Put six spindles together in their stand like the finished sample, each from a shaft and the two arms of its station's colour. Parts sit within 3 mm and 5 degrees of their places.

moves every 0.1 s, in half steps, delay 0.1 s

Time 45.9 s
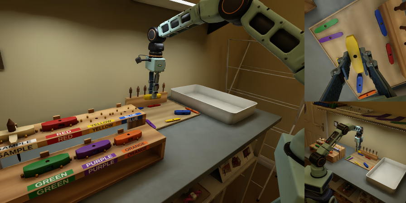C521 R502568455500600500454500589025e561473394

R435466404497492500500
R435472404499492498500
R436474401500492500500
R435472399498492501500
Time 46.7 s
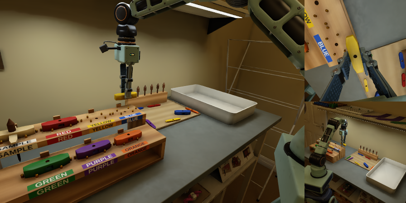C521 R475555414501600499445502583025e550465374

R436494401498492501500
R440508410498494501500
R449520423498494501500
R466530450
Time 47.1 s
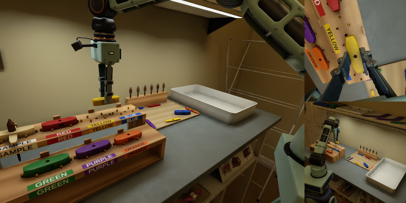C521 R460553390501600498440502580025e542468366

R484532477500496500500
R495520494
hold
hold
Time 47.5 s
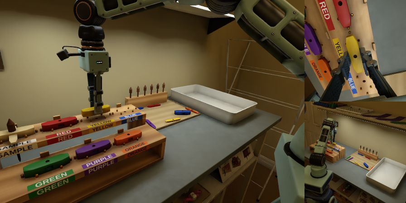C521 R455559383501600498437502578025e538471364

hold
R502508499501502502500
R500516497
R499520498
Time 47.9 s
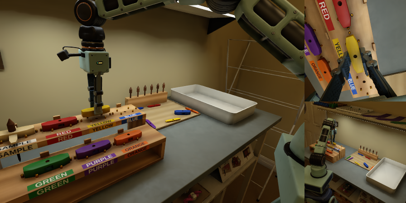C521 R455559383501600498438502578025e539471364

R500520500
hold
hold
hold
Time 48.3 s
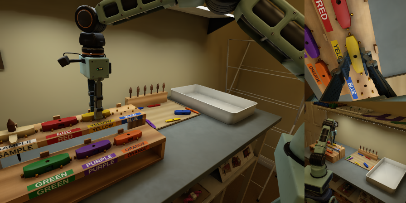C521 R455563382500600499438501579025e538471364

hold
R500500500500502500511
hold
hold
hold
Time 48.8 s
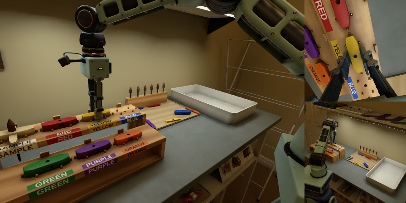C521 R455563382500600499439501579032e538471364

R502488503
R505468506
R522458521500502500500
R548462542500506500500
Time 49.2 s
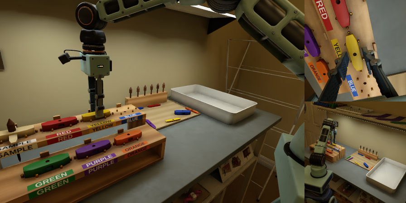C521 R455562383500600499439501579036e539470364

R570476566500510500500
R584492582500512500500
R589506586500512500500
R590512583499512498500
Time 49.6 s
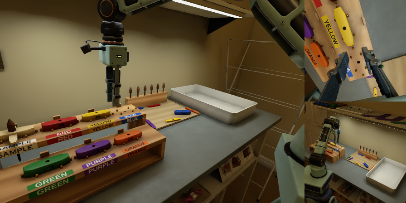C521 R469555396500600499444500583036e549461368

R591518585499512498500e549482534
R589522586500512500500e546488533
R587522583500512500500e541492530
R590522583502514499500
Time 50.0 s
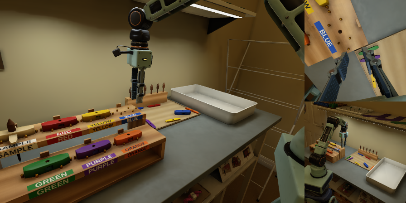C521 R489559415499600499452501588036e561457374

R590524583500514497500
R588526584499512498500
R589526586500512500500
R587526583502512499500
